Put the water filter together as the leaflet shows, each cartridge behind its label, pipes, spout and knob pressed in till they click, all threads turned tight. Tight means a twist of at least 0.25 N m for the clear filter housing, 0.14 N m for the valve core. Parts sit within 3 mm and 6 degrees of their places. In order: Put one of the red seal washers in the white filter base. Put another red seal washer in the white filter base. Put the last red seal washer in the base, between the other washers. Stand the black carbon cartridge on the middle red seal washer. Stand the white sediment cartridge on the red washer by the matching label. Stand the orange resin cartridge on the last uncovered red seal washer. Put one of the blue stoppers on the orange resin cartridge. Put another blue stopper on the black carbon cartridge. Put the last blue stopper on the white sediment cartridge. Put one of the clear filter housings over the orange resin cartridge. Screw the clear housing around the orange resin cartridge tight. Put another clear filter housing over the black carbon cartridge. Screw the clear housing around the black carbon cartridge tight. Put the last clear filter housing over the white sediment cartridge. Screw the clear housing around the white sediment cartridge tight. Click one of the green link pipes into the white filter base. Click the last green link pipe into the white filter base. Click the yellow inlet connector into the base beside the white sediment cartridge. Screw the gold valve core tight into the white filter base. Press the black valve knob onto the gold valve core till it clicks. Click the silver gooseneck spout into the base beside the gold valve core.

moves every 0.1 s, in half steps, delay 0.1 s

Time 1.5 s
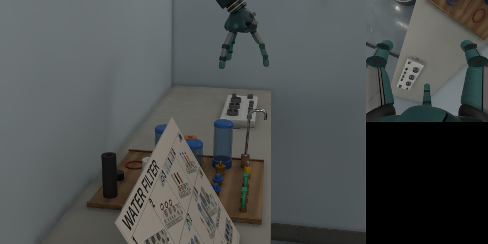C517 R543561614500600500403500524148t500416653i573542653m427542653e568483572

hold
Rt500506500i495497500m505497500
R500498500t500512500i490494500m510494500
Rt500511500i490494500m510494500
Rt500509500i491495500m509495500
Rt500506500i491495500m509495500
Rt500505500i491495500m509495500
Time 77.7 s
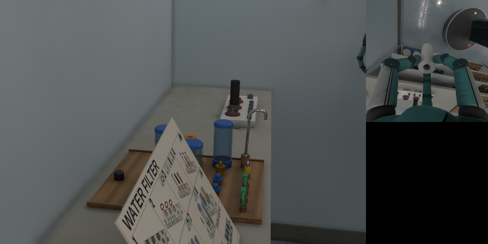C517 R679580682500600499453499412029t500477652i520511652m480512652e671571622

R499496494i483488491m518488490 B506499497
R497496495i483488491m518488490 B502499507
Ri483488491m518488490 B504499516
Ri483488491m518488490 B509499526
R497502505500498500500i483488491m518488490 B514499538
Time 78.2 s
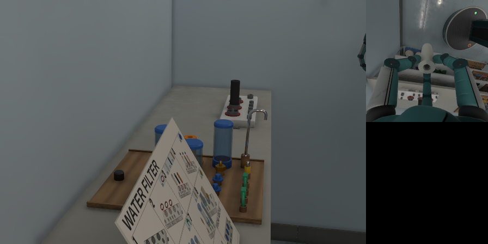C517 R679579685500600500453500412029t500477652i520511652m480512652e670571627

Ri483488491m518488490 B517500549
R496502503i483488491m518488490 B520500559
Ri483488491m518488490 B522500567
Ri483488491m518488490 B524501574
R498500500i483488491m518488490 B525501582
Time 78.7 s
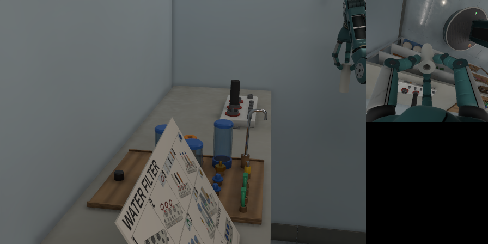C517 R654580694500600500469500405029t500477652i520511652m480512652e655571634

Ri483488491m518488490 B527502586
Ri483488491m518488490 B528502588
Ri483488491m518488490 B529502589
Ri483488491m518488490 B529502589
R499498498i484488491m518488490 B529503588
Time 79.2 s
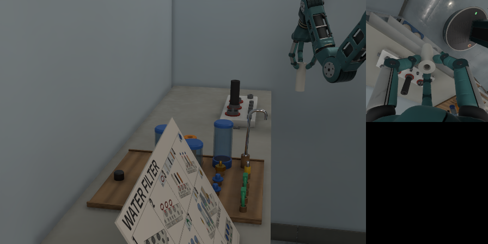C517 R611580696500600500497500400029t500477652i520511652m480512652e629571639

Ri484488491m518488490 B527503585
Ri484488491m518488490 B526502579
Ri484488491m518488490 B524502571
Ri484488491m518488490 B522502565
R503500499i484488491m518488490 B519502557
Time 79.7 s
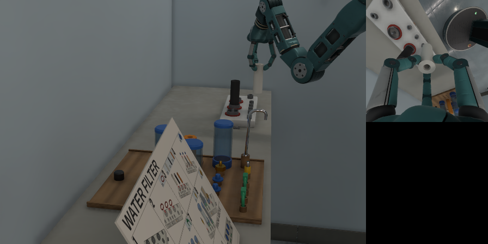C517 R569580686500600500526500403029t500477652i520512652m480512652e602571636

Ri484488491m518488490 B516502547
Ri484488491m518488490 B512501536
R503498502i484488491m518488490 B509501525
Ri484487491m518488490 B506501514
Ri484487491m518488490
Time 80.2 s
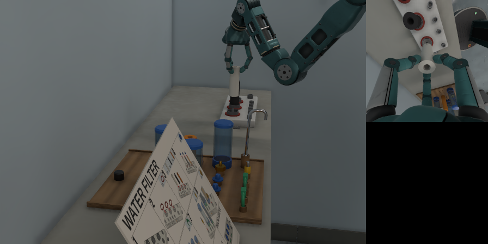C517 R547580675501600500541500409029t500477652i520512652m480512652e588571631

Ri484487491m518488490
Ri484487491m518488490
Ri484487491m518488490
Ri484487491m518488490
R500500500i484487491m518488490
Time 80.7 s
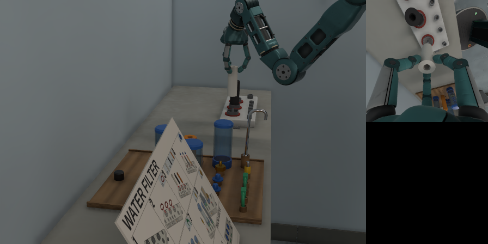C517 R546579674500600500542500409029t500477652i520511652m480512652e587571631

Ri484487491m518488490
Ri484487491m518488490
Ri484487491m518488490
Ri484487491m518488490
R500502500i484487491m518488490 B500500500
R502508501i484487491m518488490
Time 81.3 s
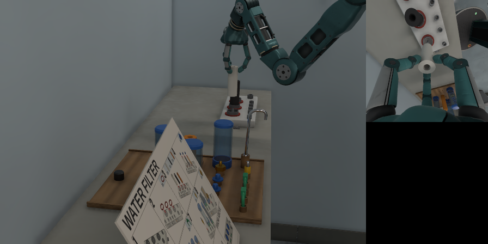C517 R546580674500600500542500409029t500477652i520511652m480512652e588571631

R504518501i484487491m518488490
R507528501500502500500i484487491m518488490
R507534501i484487491m518488490
R504534501i484487491m518488490
R503528500i484487491m518488490
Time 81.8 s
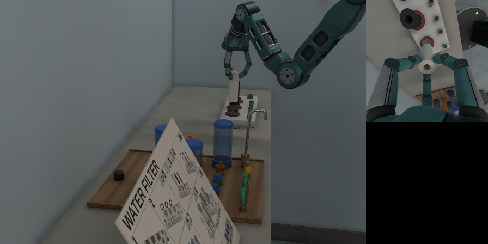C517 R548586675500600500541500409029t500477652i520511652m480512652e591574629

R503516500i484487491m518488490
R500508500i484487491m518488490
R500502500i484487491m518488490
Ri484487491m518488490
Ri484487491m518488490
Ri484487491m518488490
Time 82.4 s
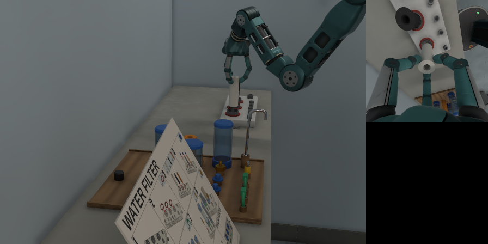C517 R548589675500600500541500409029t500477652i520511652m480512652e593576628

R500502500i484487492m518488490
R500510500502502501500i484487492m518488490
R500520500i484487491m518488490
R500528500i484487491m518488490
R500528500i484487491m518488490
R500526500i484487491m518488490
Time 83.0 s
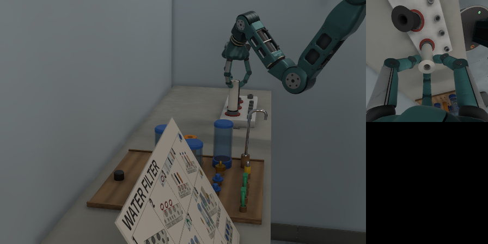C517 R548594675500600501540500408030t500477652i520512652m480512652e595577626

R500522500i484487491m518488490
R500514500i484487491m518488490
R500506500i484487491m518488490
Ri484487491m518488490
Ri484487491m518488490
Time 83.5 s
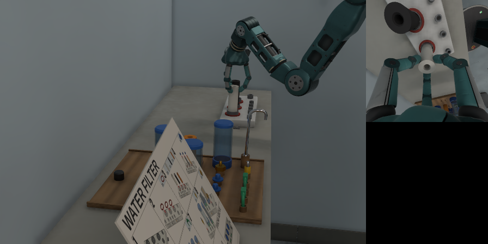C517 R548598675500600501540501408030t500477652i520512652m480512652e597579624

Ri484487491m518488490
Ri484487491m518488490
Rt500510496i489491495m512492494
Rt500502499i497498499m503498499
Rt500499500i501500500m499500500
Rt500499500i501501500m499501500
Rt500498500i501501500m499501500
Rt500498500i502501500m498501500
Rt500497500i503502500m498501500
Rt500498500m498501500
Rm498501500
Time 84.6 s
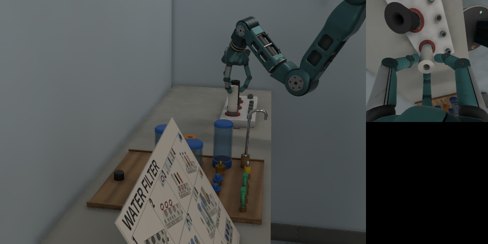C517 R548598675500600501540501408038t500472652i524514652m476514652e597579624

Rt500499500i501501500m498501500
hold
hold
Rt500499500
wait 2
R500488500
R498472496
R491460482
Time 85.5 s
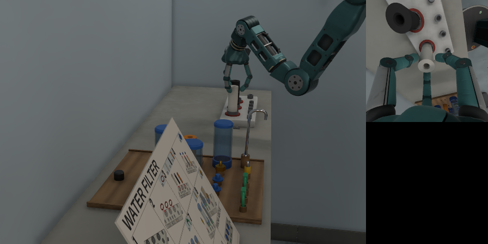C517 R548596675500600501540501408042t500470652i525515653m474515652e596578625

R481458461500498500500t500499500i501501500m499501500
R467472426
R455488401500498503500
R448500384
R448506381500498500500
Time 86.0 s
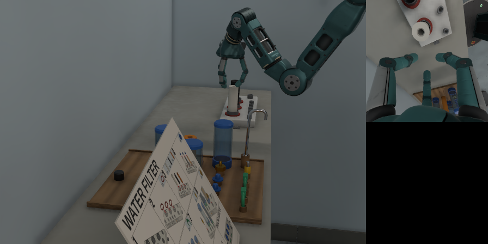C517 R540589657498600501542502409044t500469652i526515653m473515653e591577620

R449508380500496500500
R450508381
R450508381499498502500
R449508380499498502500
R450508378499498502500
